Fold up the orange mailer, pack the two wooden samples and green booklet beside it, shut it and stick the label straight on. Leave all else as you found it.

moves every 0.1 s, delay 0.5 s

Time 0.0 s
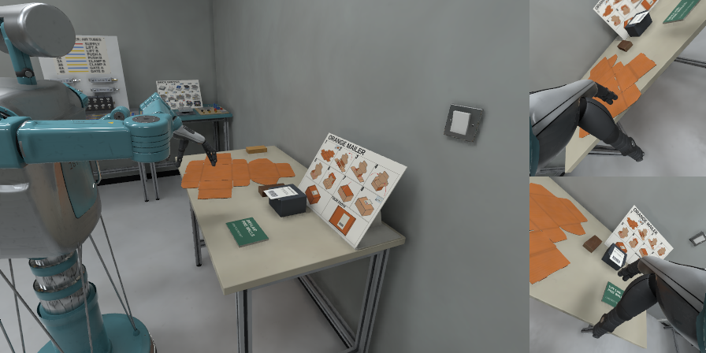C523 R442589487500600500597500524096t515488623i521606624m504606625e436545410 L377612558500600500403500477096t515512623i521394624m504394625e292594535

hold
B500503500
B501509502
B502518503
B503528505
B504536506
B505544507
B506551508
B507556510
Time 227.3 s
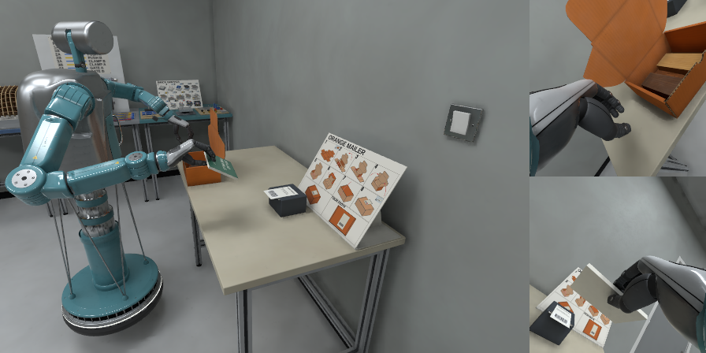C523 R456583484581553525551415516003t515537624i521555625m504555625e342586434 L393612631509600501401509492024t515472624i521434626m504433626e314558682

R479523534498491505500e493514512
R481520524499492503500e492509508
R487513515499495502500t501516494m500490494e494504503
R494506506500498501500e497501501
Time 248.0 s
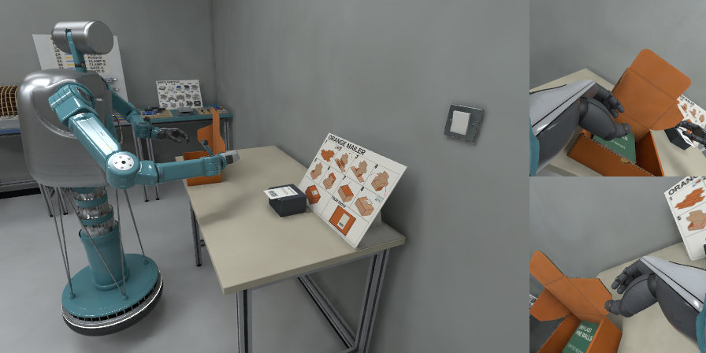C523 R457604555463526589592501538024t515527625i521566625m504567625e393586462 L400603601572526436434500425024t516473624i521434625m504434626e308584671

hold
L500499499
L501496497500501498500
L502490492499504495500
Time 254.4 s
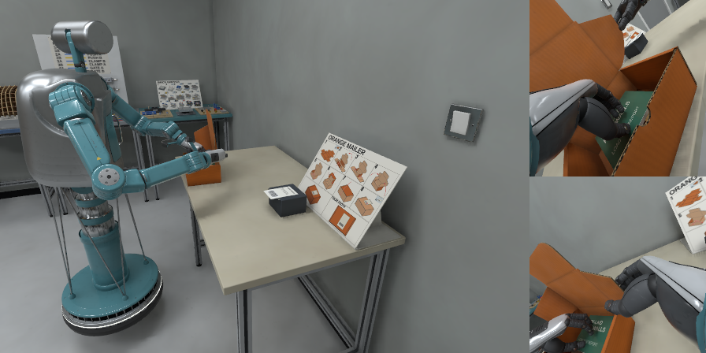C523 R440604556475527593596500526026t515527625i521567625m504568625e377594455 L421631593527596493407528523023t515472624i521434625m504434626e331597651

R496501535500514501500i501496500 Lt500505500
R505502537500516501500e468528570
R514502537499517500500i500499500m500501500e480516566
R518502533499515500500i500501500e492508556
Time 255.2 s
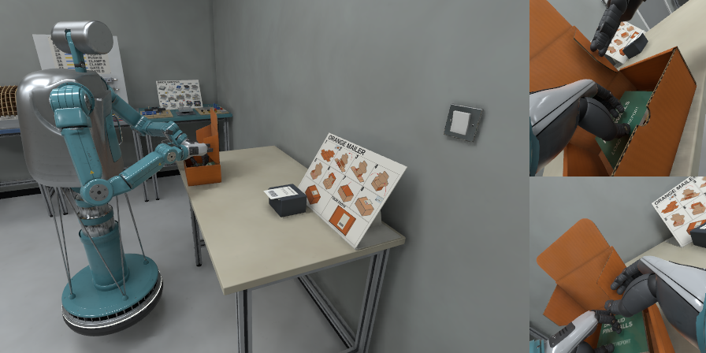C523 R431603578504525597600500496022t515527625i522563625m504566625e354615487 L421631593527596493407528523024t515472624i521434625m504434626e331597651

hold
R501501501
Lt501507501
hold
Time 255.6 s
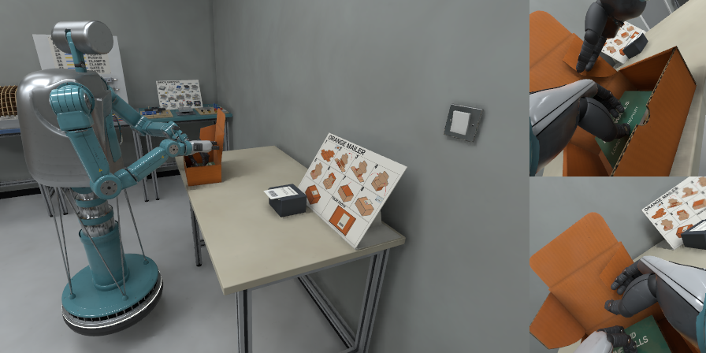C523 R438603586519526595598500481023t515527624i521565625m504566625e354616499 L421631593527596493407528523024t515472624i521434625m504434626e331597651

hold
Rm500502501
hold
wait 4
R496501498 Lt501507502
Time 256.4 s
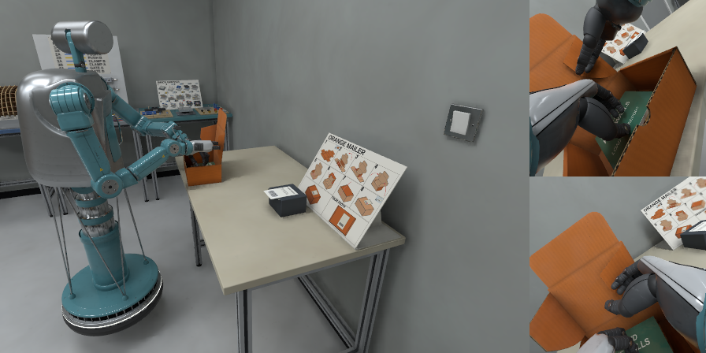C523 R438604586519526595598500480024t515527624i521566625m504566626e354616499 L421631593527596493407528523024t515472624i521434625m504434626e331597651

R488500493e494501485
R476500485e489501471
R464500478e483500460 Lt500508501
R462496478498498500500e488498458
R470487483494495500500m500499499e504495464
R484478490489492499500
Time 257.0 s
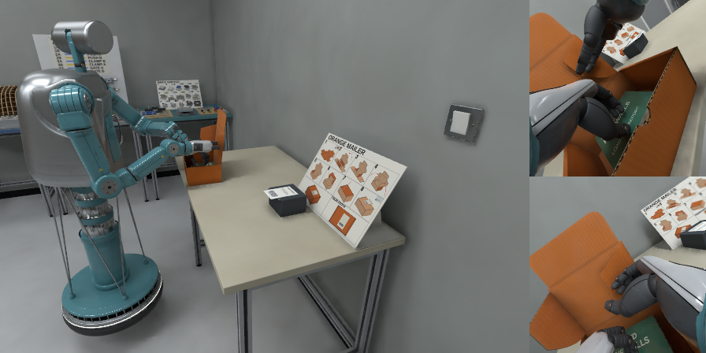C523 R436604585519526595598500480024t515527624i521566625m504567626e353616497 L421631593527596493407528523024t515472625i521434625m504434626e331597651

R497472498486490499500
R505471504485489499500
R509470505485489499500
R509470505484489499500
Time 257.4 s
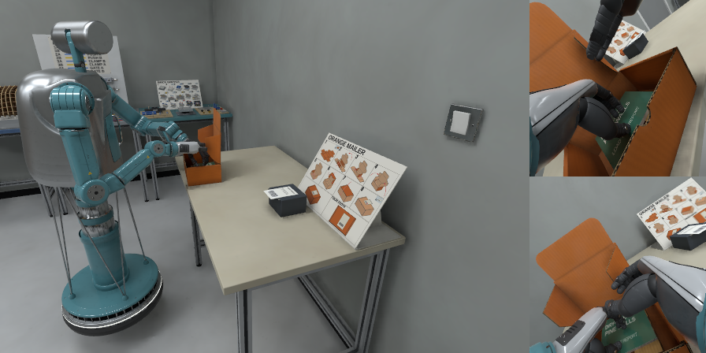C523 R422601577517530594599499483024t515527624i521566625m504567626e349615481 L421631593527596493407528523024t515472625i521434625m504434626e331597651

R508470505484489499500
R508470505484489500500e553467514
R508470505485489500500e549464516
R508471506485489499500e545460516
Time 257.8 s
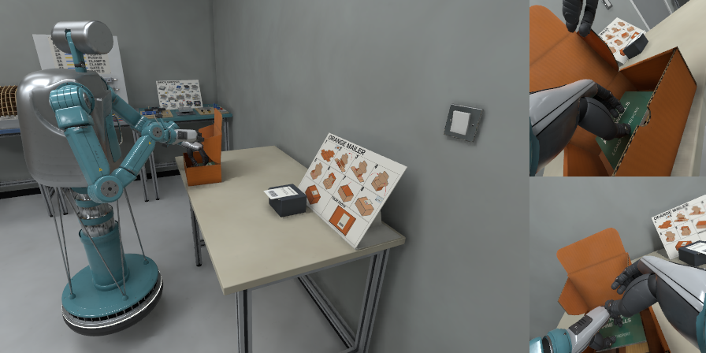C523 R422589577503551586600496500024t515527624i521566625m504566625e370609479 L421631593527596493407528523024t515473625i521434625m504434626e331597651

R508471506485489499500e541458516
R512468506486490499500e536456520
R518464508487492499500e530455524 Lt500508500
R527464511491494500500
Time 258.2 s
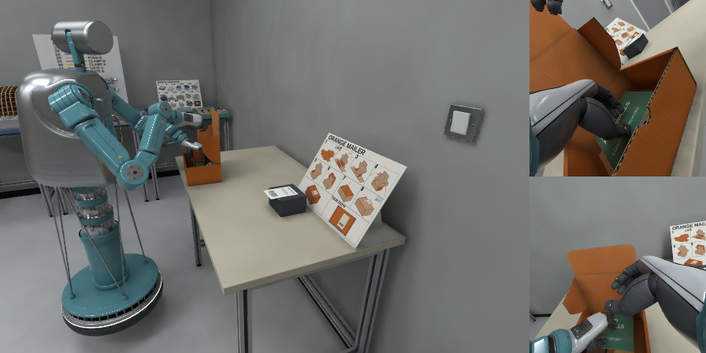C523 R425577578491569572599496516024t515527624i521566625m504566625e392596485 L421631593527596493407528523024t515473625i521434625m504434626e331597651

R535467513496497500500
R536479512
R531493510 Lt500507502
R521502507 Lt500507502
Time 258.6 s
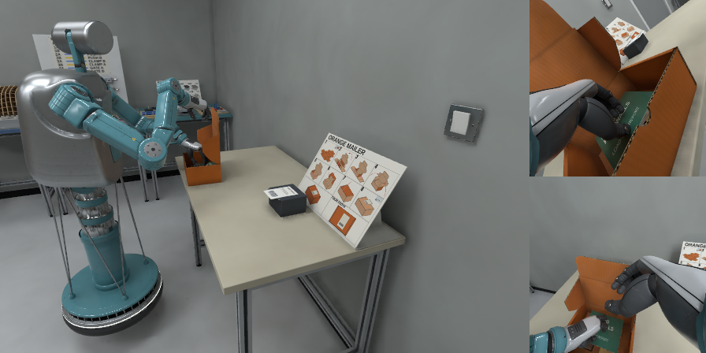C523 R429566580484581557596499529024t515527624i521566625m504566625e407579493 L421631593527596494407528523024t515473624i521434625m504434626e331597651

R510503503
hold
R501501500
hold
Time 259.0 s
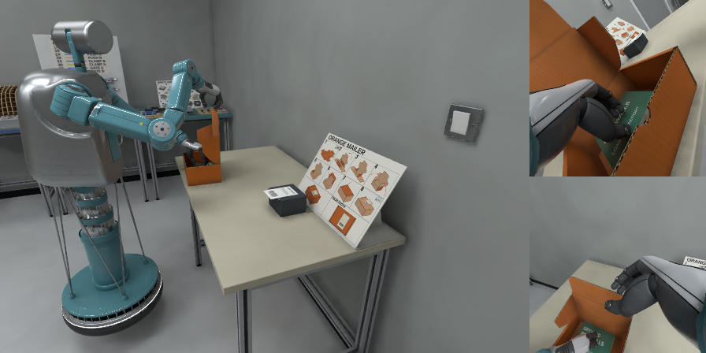C523 R442556585482583553595501532024t515527624i521566625m504566625e412567501 L421631593527596493407528523025t515473623i521434625m504434626e331597650

hold
hold
R500506501
R500512501
R500519501500499500500 Lt500507502
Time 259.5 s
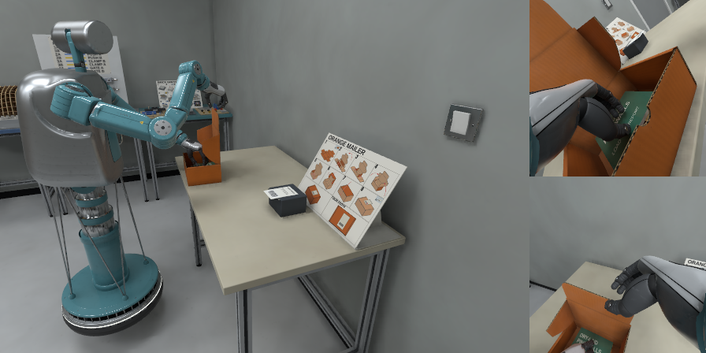C523 R445557586482583553595500531024t515527624i521566625m504566625e412567501 L421631593527596493407528523024t515473624i521434625m504434626e331597651

R500522500
R500521500
R500516500
R501509501
hold
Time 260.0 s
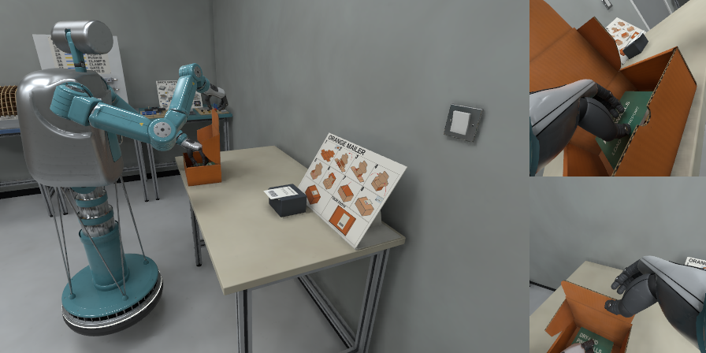C523 R445563586482583553595500532024t515527624i521566625m504566625e411570500 L421631593527596493407528523024t515473624i521434625m504434626e331597651

Lt500508501
R500500500
hold
Rt500505500i500495500m500496500
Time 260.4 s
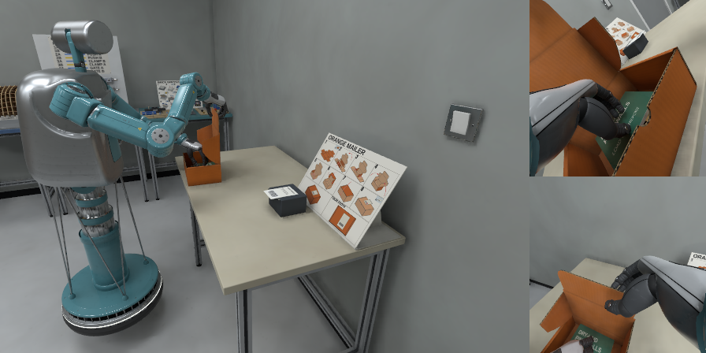C523 R445568586482583553595500532024t515527624i521566625m504566625e410574499 L421631593527596493407528523024t515473625i521434625m504434626e331597651

hold
Rt500505500i500495500m500496500
Rt500505500i500495500m500496500
Rt500505500i500495500m500496500
Rt500505500i500494500m500496500
Rt500505500i500494500m500496500 Lt500508500
Rt500505500i500494500m500496500
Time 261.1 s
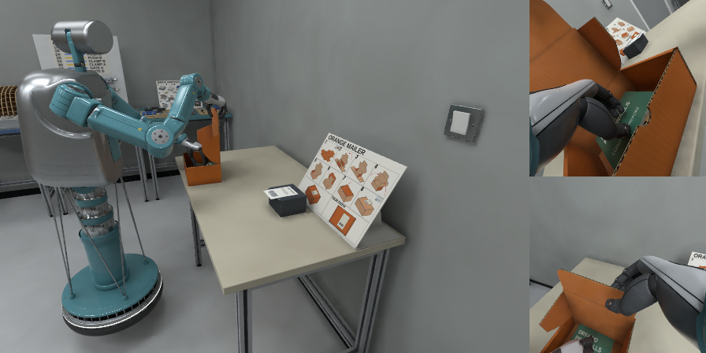C523 R445568586482583553595500532016t515531625i521562625m504563625e409574499 L421631593527596493407528523024t515473625i521434625m504434626e331597651

Rt500505500m500496501
Rt500500499i500499499m500495500
Rt500502499i500498499m500497500
Rt501516494i499488495m500497497 Lt499507502
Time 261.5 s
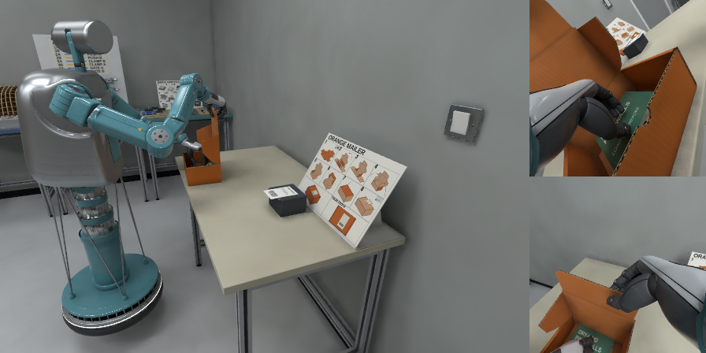C523 R445568586482583553595500532004t515538625i521555626m504558625e409574499 L421631593527596493407528523024t515473624i521434625m504434626e331597651

Rt503530488i498480492m500494496
Rt505538480i497474487m501490494
Rt505536481
hold
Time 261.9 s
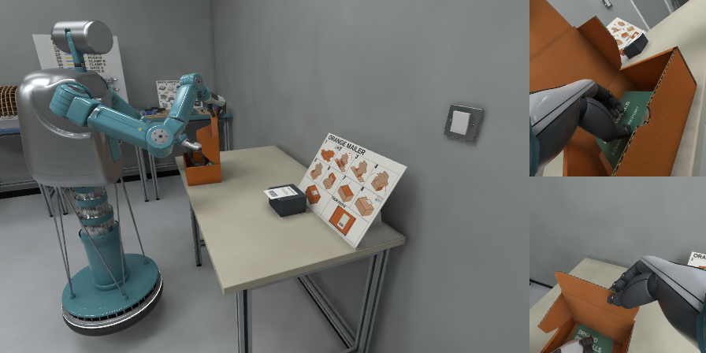C523 R445568586482583553595500532001t515538625i521553626m504553626e410574499 L421631593527596493407528523025t515473624i521434625m504434626e331597650

Lt500507501
hold
hold
hold
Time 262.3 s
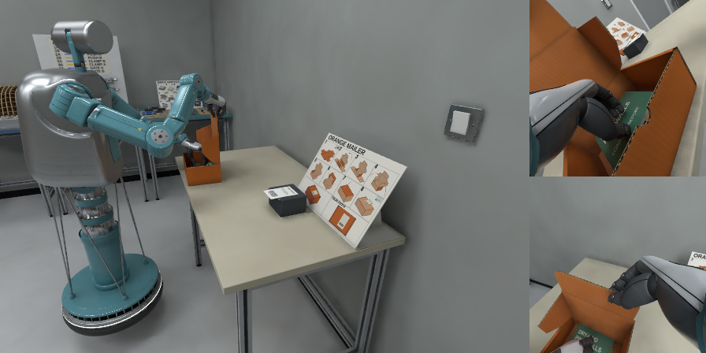C523 R445568586482583553595500532000t515541624i521552626m505553625e409574499 L421631593527596493407528523024t515473624i521434625m504434626e331597650

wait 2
Re504494494
Re508485486
Re510477480
Re509474480 Lt500506501
Re508473481
Re507473483
Re505472485
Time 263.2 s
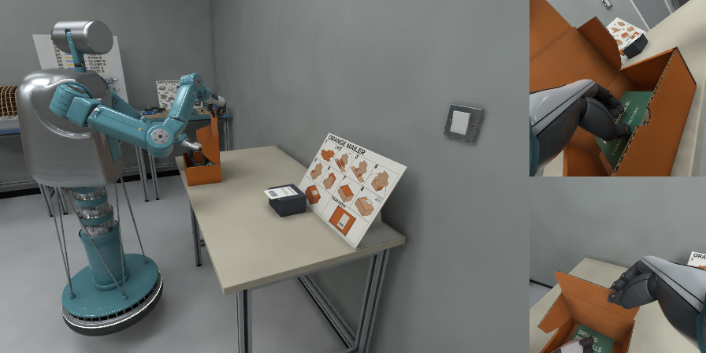C523 R445568586482583553595500532000t515541624i522552626m505553625e411572496 L421631593527596493407528523024t515473624i521434625m504434626e331597651

R499500500501500498500e502482487 Lt501506502
R498501499502500494500e500495490
R496501499503500490500
R495501499504500487500
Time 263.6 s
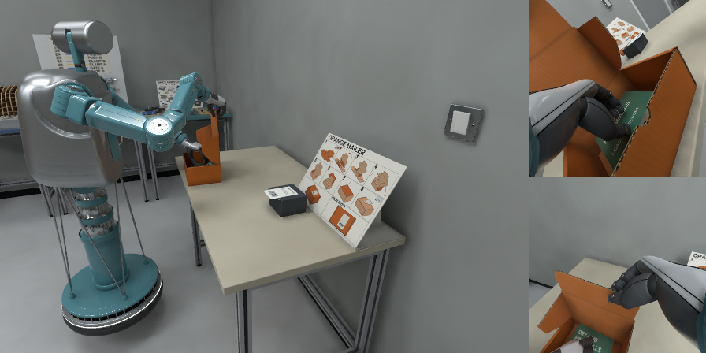C523 R445568586482583553595500532000t515541624i522552626m505553625e414561488 L421631593527596493407528523024t515473624i521434625m504434626e331597651

R495501498505500485500
R494501498505500484500 Lt500507501
R494502498505500485500
R494502498505499485500 Lt500507500
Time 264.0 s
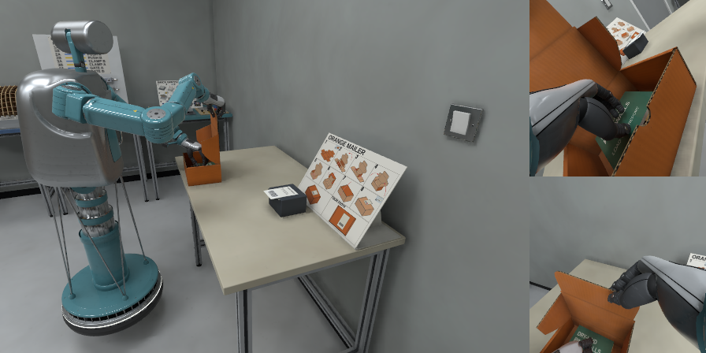C523 R444568586487583555595494531000t515541624i522552626m505553625e415557483 L421631593527596493407528523024t515472625i521434625m504434626e331597651

R493503498505499485500i497472485m499492495
R490504497505500485500
R488505497505500485500
R488506496505500484500e489518491
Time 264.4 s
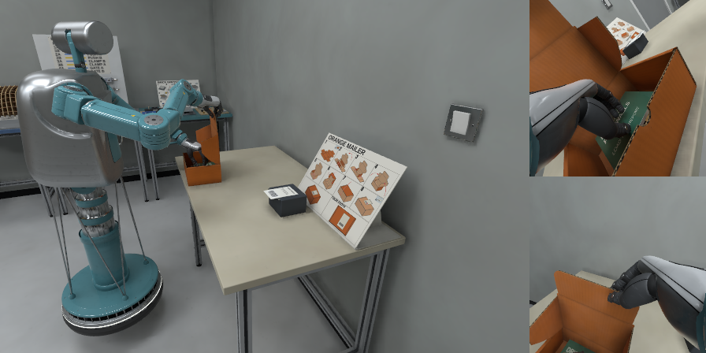C523 R442568585507579561590469529000t516541624i522553626m505553624e412562479 L421631593527596493407528523024t515472625i521434625m504434626e331597651

R488507496505500484500
R487508496505500485500
R488508496504500485500
R488509496504500485500
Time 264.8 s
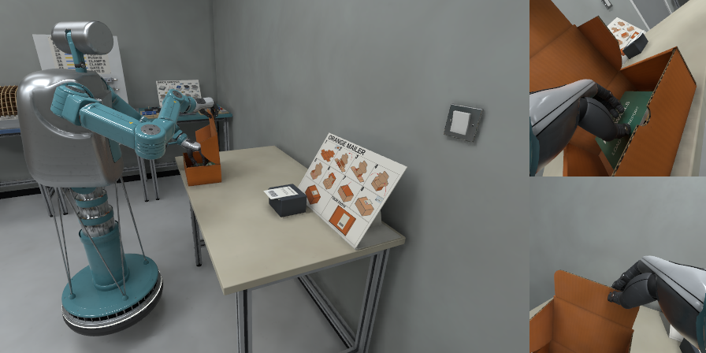C523 R439569584521572566583451527000t516542624i521554627m504552624e409570475 L421631593527596493407528523024t515473624i521434625m504434626e331597651

R489509497505500484500t503533482i497469484m501493496
R490510497505501484500
R493510498505501484500e481520496 Lt501506502
R495511499505500485500
